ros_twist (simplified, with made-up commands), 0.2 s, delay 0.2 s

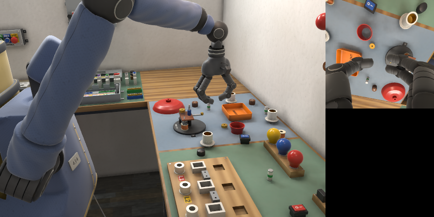R 678 125 115, 0 0 -100, -94 -34 0, 29, tips 0 -27 158, 15 25 160, -15 25 160. Base. Camera 509 -975 571, -3 92 -40, 100 1 -4

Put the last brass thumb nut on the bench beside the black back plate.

twist: {linear: {x: -0.205, y: 0.037, z: -0.008}, angular: {x: 0.01, y: 0.01, z: -0.38}}
gripper: {position: 0.030}
thumb: {thumb_x: 0.000, thumb_y: 0.000, thumb_z: 0.000}
index: {index_x: 0.000, index_y: 0.000, index_z: 0.000}
middle: {middle_x: 0.000, middle_y: 0.000, middle_z: 0.000}
cmd_vel: {linear: {x: 0.000, y: 0.000}, angular: {z: 0.00}}
